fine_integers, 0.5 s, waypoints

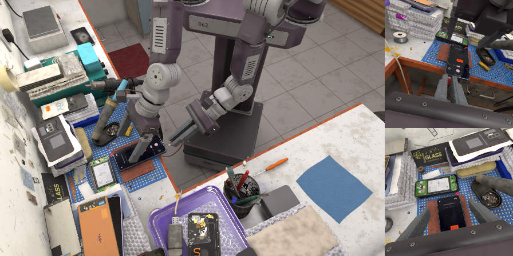R 601 -221 73, 41 -38 -83, -69 -72 -1, 92. L 521 -102 32, 56 -61 -56, -71 -70 5, 10. Camera 931 88 757, -54 -17 -82, -30 96 0
60075,-22099,7307,26169,-10520,7991,9245,52090,-10212,3206,22922,-9192,11865,977

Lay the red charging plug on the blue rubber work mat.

57243,-21453,15767,26284,-9326,8985,9245,60836,-11483,4857,23284,-9187,11960,0
